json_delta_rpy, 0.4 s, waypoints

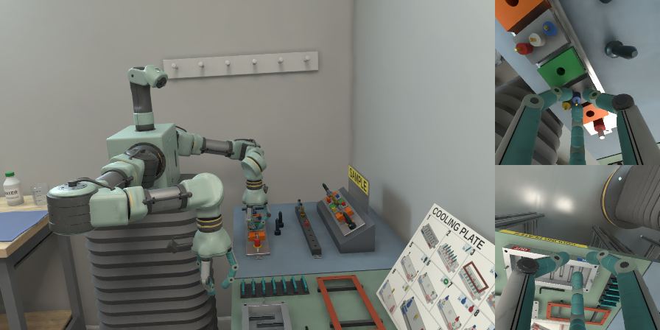R 259 -463 985, 0 0 -100, 31 95 0, 30, tips 0 -22 147, 20 12 147, -20 12 147. L 378 73 906, -2 0 -100, 100 0 -2, 18, tips 0 17 146, 15 -9 146, -15 -9 146. Base. Camera 347 -1332 1502, 1 97 -25, 100 -2 -6

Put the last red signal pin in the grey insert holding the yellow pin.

{"right": {"position": {"x": 0.0, "y": -0.1, "z": -0.1}, "index": {"index_x": 0.1, "index_y": 0.0, "index_z": 0.0}, "middle": {"middle_x": 0.6, "middle_y": 0.0, "middle_z": 0.3}}, "left": {"position": {"x": 24.1, "y": 4.2, "z": 40.5}, "thumb": {"thumb_x": 0.0, "thumb_y": 0.6, "thumb_z": 0.2}, "index": {"index_x": 0.0, "index_y": 0.0, "index_z": 1.0}, "middle": {"middle_x": -0.9, "middle_y": -0.4, "middle_z": 0.8}}}
